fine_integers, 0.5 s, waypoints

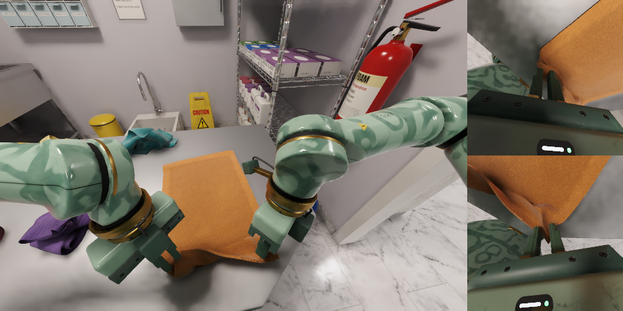R 319 -94 888, -18 19 -97, 62 -74 -26, 17. L 329 87 886, -16 -17 -97, 70 -71 1, 10. Base. Head -10 42. Camera 224 -15 1218, 73 -13 -67, -17 -98 0
31915,-9394,88830,-27205,-9923,1472,1743,32903,8656,88647,28006,11462,-3232,1028,0,0,0,-1744,7304

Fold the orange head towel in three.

31949,-9373,88859,-27198,-9888,1435,4040,32880,8685,88613,28016,11480,-3246,4038,31,8,1,-1743,7302
